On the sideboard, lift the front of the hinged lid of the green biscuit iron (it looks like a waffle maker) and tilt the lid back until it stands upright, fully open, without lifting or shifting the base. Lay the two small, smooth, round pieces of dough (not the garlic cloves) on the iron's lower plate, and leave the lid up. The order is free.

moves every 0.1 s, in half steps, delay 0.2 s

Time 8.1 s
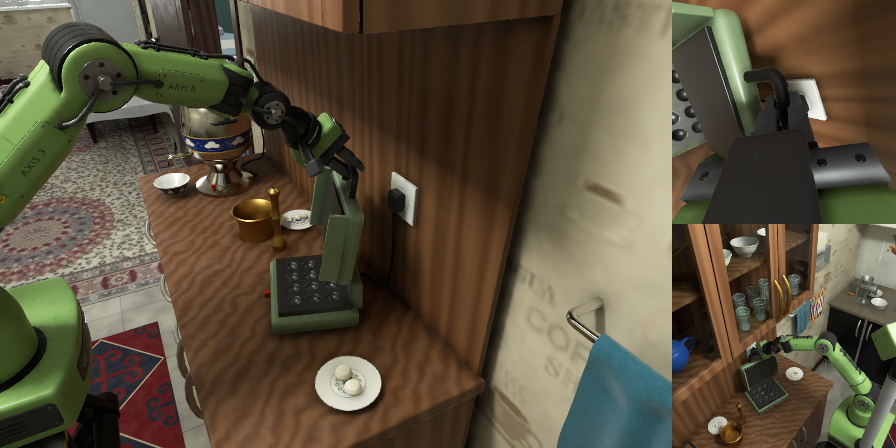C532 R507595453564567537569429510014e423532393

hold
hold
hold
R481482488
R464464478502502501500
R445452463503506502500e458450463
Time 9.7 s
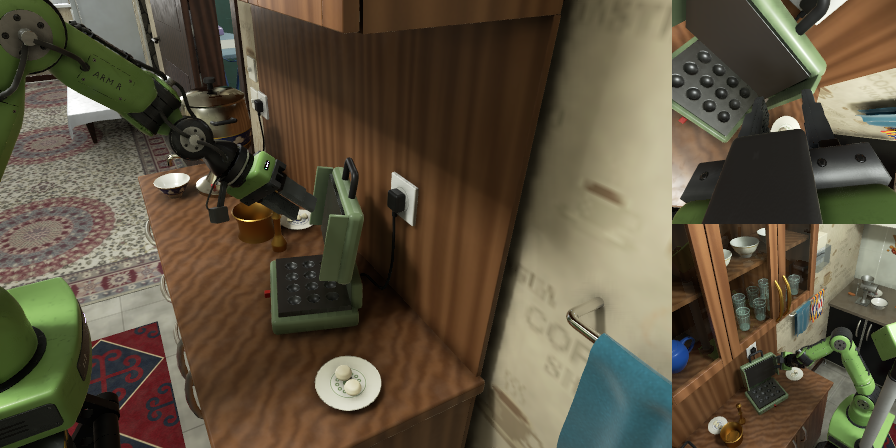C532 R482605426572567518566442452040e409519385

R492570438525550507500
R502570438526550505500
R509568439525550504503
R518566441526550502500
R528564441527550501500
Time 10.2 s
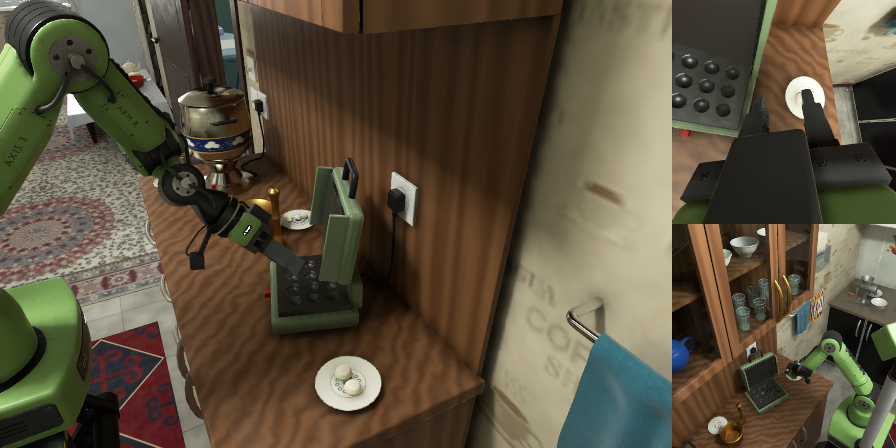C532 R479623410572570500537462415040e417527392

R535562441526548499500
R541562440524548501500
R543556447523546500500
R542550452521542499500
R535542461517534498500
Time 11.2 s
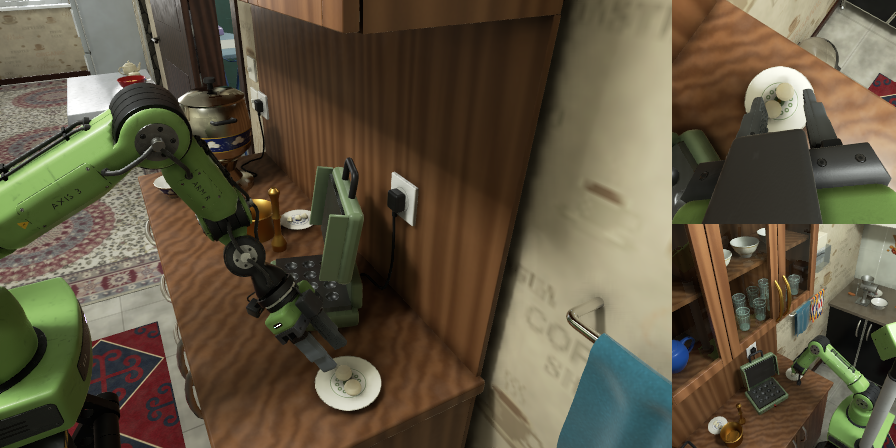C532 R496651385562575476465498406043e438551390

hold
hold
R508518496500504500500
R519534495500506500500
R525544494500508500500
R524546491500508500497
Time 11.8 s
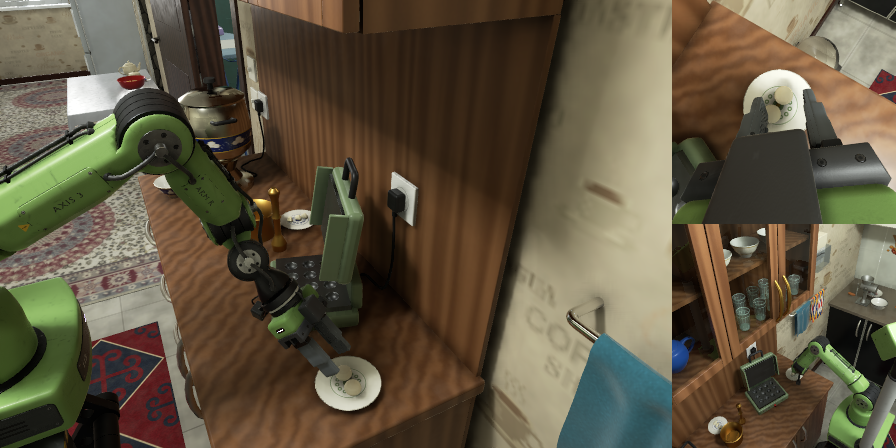C532 R498653384561575475462500408043e439553390

R522542491500506500500
R517534491
R510524493500500500496
R506516495
R502508497501500498497
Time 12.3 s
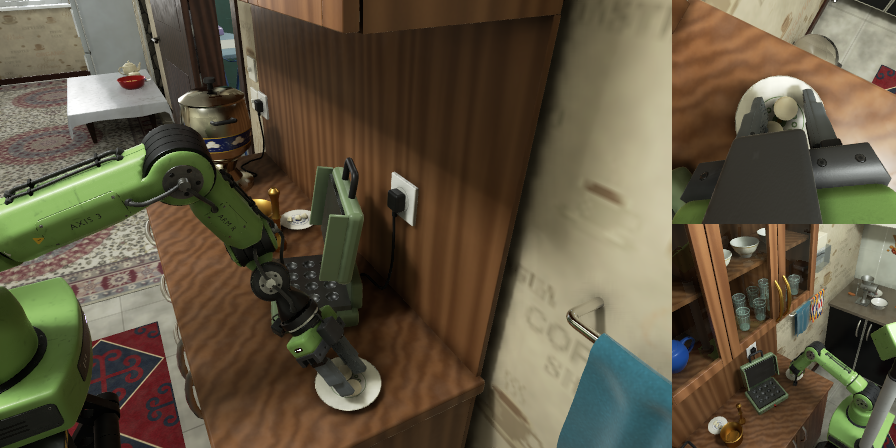C532 R504664382559575471456500410040e444565391

hold
R498502499500500500497
hold
R498502499500500500497
hold
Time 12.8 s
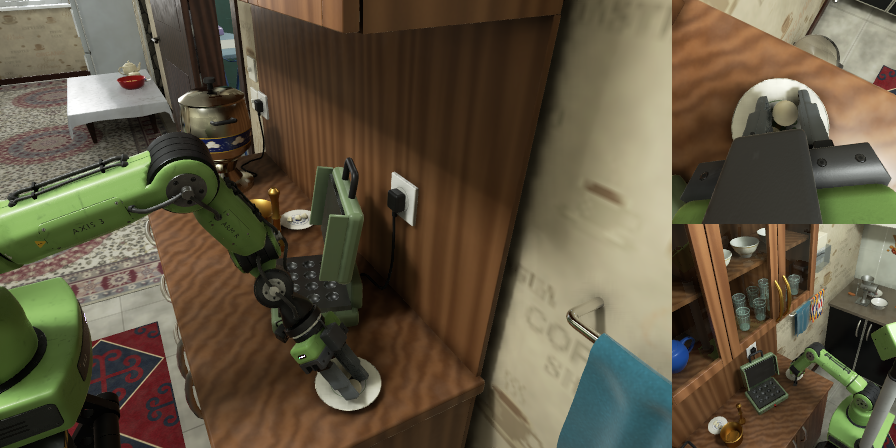C532 R505666382560575471456500410033e444567390

R498502499500500500497
hold
hold
hold
hold
hold
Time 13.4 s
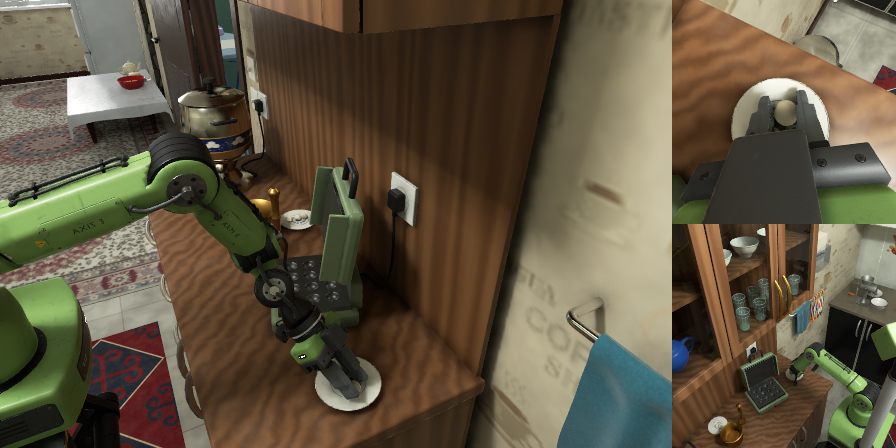C532 R505666382560575471456500410028e444567391

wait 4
R497480500
R493460502e491460488
R492448501
R491446498
R492452501
R493464502
R497476500
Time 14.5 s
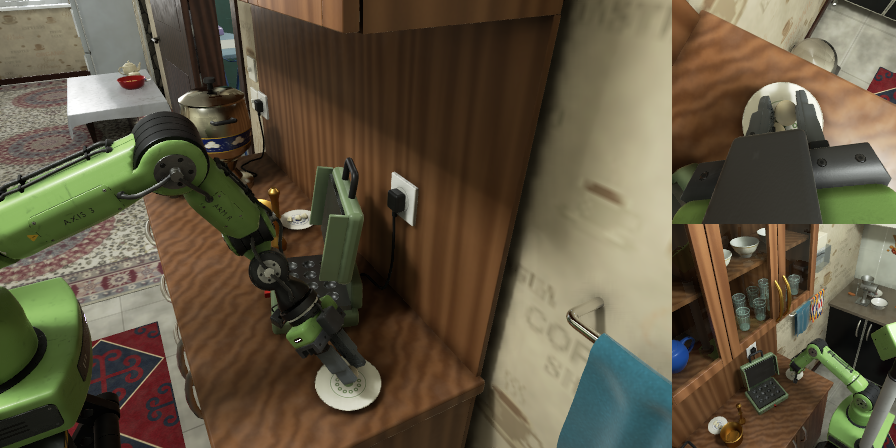C532 R504656382560575471456500410028e442558389

R498486499
hold
hold
hold
R480500520500492500500
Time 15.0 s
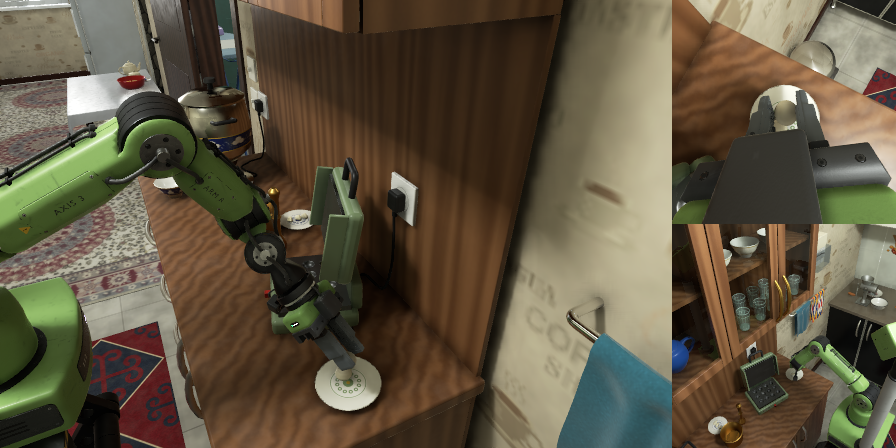C532 R503649383560575471456500410028e440553388

R460498542500484500500
R444496563500480500500
R435498579501474498500
R433498585500472500500
R434498586500472500500
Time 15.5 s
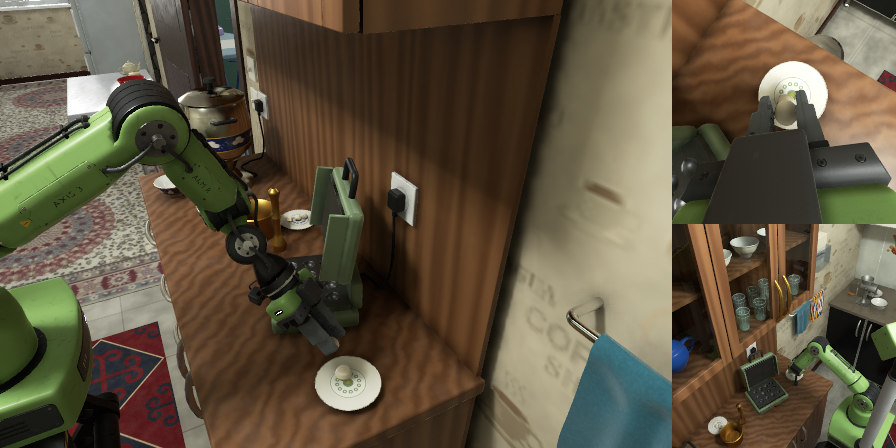C532 R494649393563575478468500405028e437550392

R441498591502470501500
R447498595502468501500
R461496601500468500500
R475496605500466500500
R497498606500466500500
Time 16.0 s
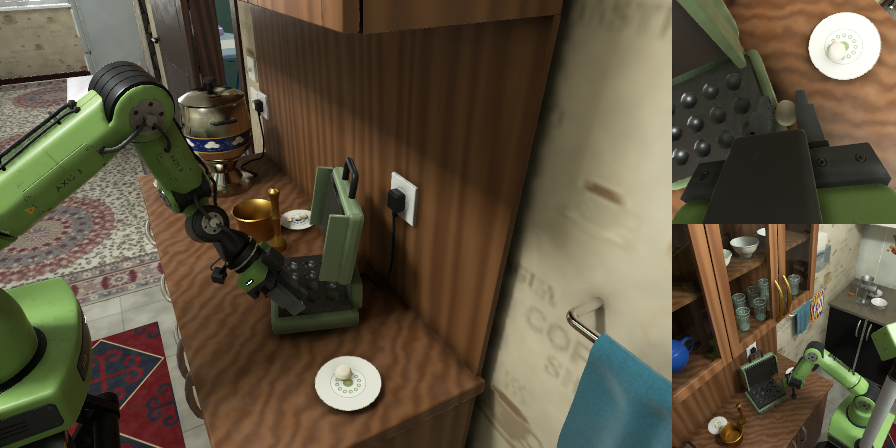C532 R478648419566575497496500400028e428546403

R514498604500468500500e503514510
R525504595500472500500
R528512582503476500500
R525526557503482500500
R518538532500490500500
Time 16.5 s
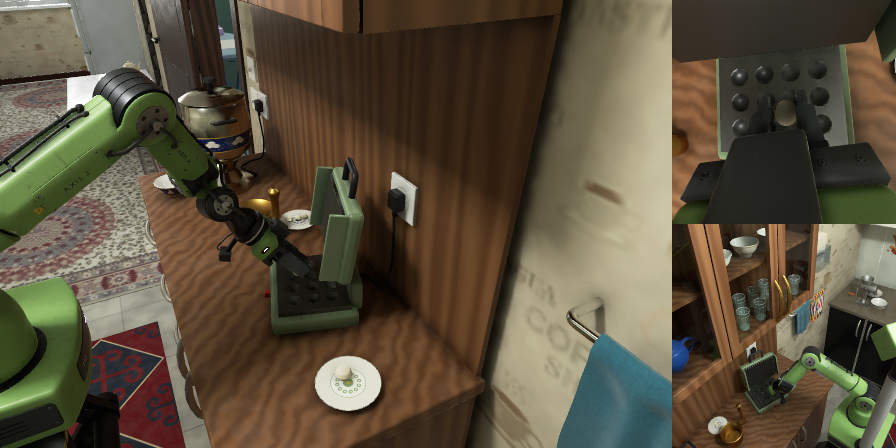C532 R480648447564575516524499403028e426550409

R511536511500496500500
R506526502503498500515
R502514497
hold
R500502497
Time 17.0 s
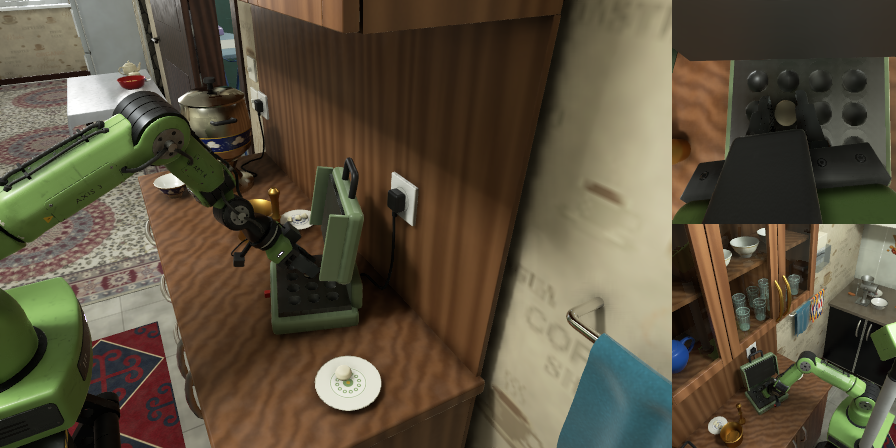C532 R484655454563575521531500405028e429559412

hold
hold
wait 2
R490474490
R481450478
R479452449
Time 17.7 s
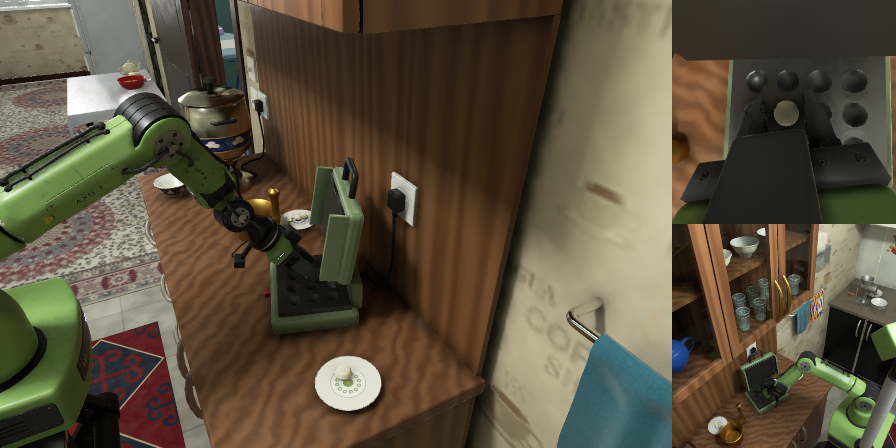C532 R484656454563575521531500405043e429559412

R480472417
R489492396
R498506390499502502500
R508512390
R515514391
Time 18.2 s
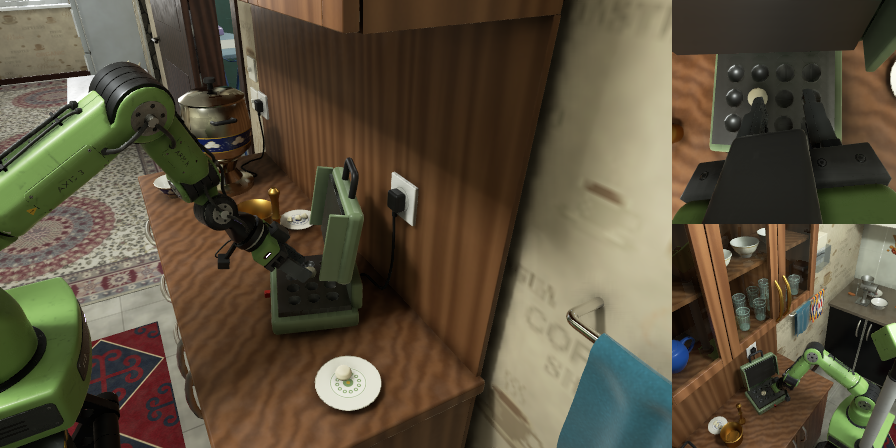C532 R479646438563575521531501405043e429546402

R523512391
R529512393e535498406
R531512400
R530512407
R527510422
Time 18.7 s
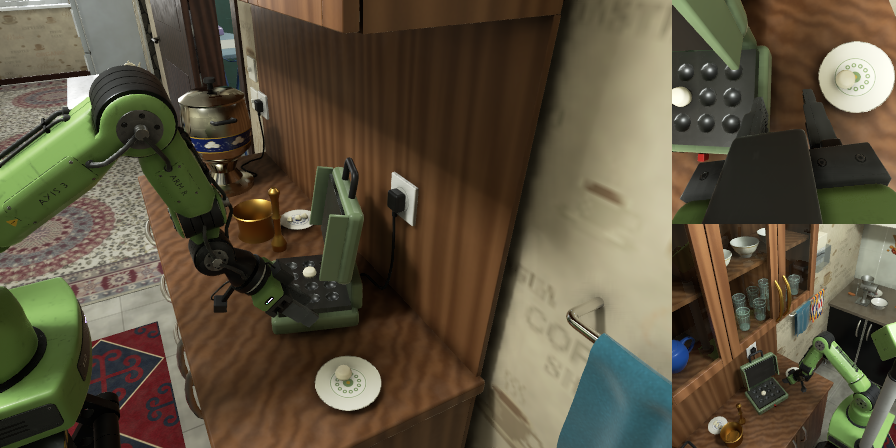C532 R485649409563575520530500405043e437544382

R522508439
R514506458
R509504472
hold
hold
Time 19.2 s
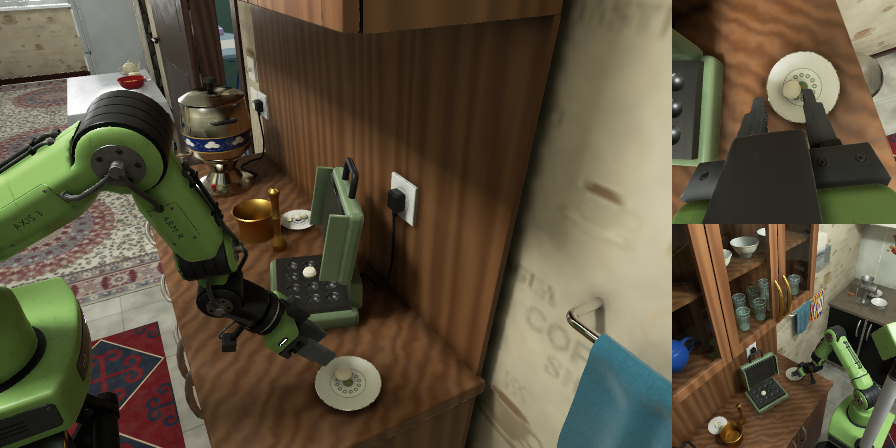C532 R492651390563575520531500405043e441546365

R498502499
hold
R501504498
R510516503
R521532506
R527542508
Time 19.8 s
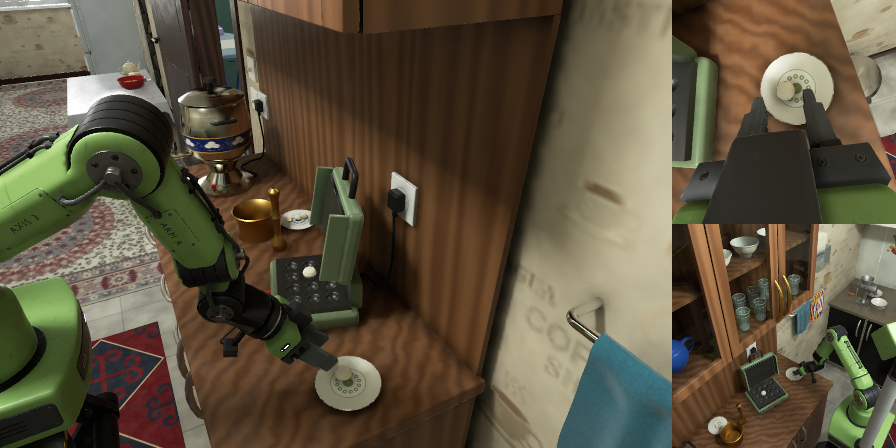C532 R492652389563575520531500405043e441547363

R528544509500500500497
R525540507500500500496
R519534505
R512524504
R506516502500500500497
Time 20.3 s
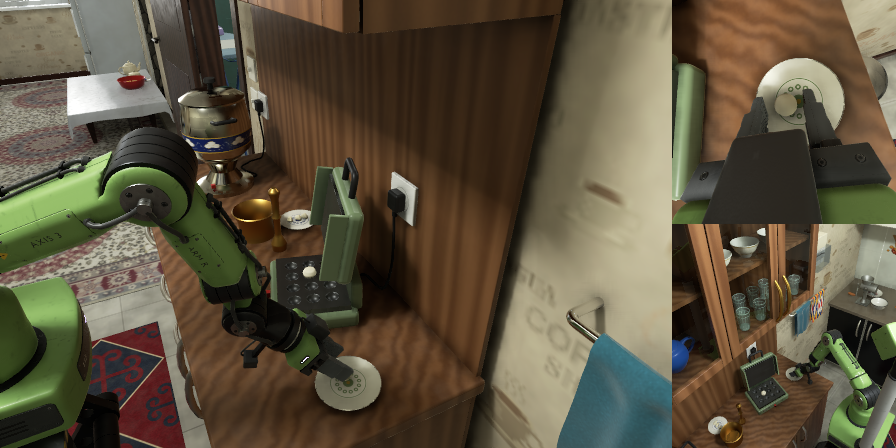C532 R500662391562576520531500405041e446557365

R503510500
R500504500500500500497
hold
R498500499500500500497
hold
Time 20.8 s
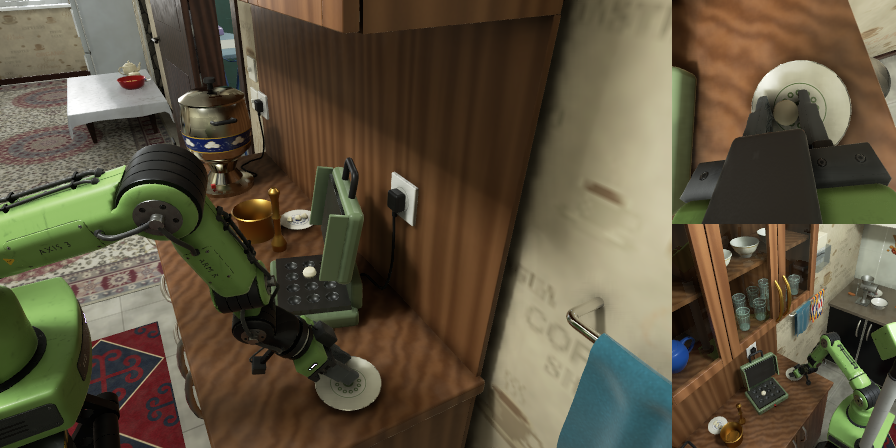C532 R502666392562576520531500405033e448561365

R498502499500500500497
hold
hold
hold
hold
